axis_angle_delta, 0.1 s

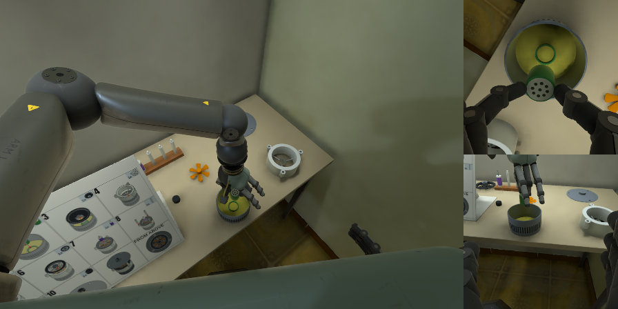R 181 -278 227, 80 55 -23, 58 -81 10, 126, tips 0 -75 145, 23 74 147, 0 74 147, -23 74 147. L 412 -52 147, -2 -4 -100, 47 88 -4, 27, tips 0 23 145, 23 -87 141, 0 -22 146, -23 -87 141. Base. Camera 124 -10 775, 57 -6 -82, -11 -99 0

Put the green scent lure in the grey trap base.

right position: 0.0 0.0 0.0
left position: 0.1 0.3 -1.8; rotation: -0.96 0.26 0.02 0.4; gripper: 1.2; thumb: 0.0 -0.4 -0.1; index: 0.0 0.0 0.0; middle: 0.0 0.6 -0.2; ring: 0.0 0.0 0.0
base: 0.0 0.0 0.0
